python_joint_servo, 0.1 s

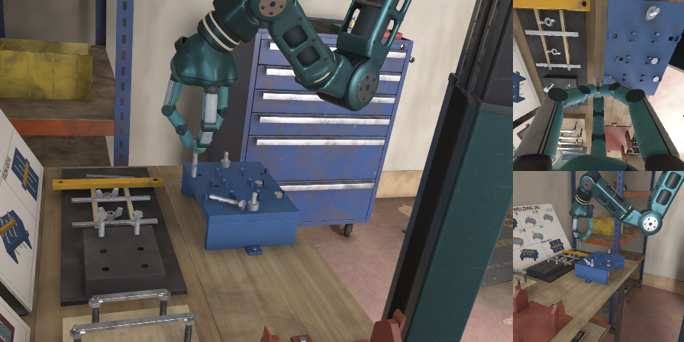R joints -50 13 116 -31 -100 -142, 368 260 158, 1 1 -100, -100 2 -1, 7, tips 0 -13 151, 9 5 151, -11 6 151. Torso joints 737. Base. Camera 213 987 442, 7 -91 -40, -98 -14 13
arm.servo_j([-0.880, 0.233, 2.030, -0.540, -1.742, -2.474])
arm.gripper.move(0.007)
arm.move_thumb(0.000, -0.013, 0.151)
arm.move_index(0.009, 0.005, 0.151)
arm.move_middle(-0.011, 0.006, 0.151)
torso.move(0.737)
base.move(0.000, 0.000, 0.000)

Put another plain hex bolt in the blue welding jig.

arm.servo_j([-0.853, 0.130, 2.166, -0.543, -1.775, -2.500])
arm.gripper.move(0.000)
arm.move_thumb(0.000, 0.002, 0.143)
arm.move_index(-0.009, -0.006, 0.139)
arm.move_middle(0.008, -0.005, 0.139)
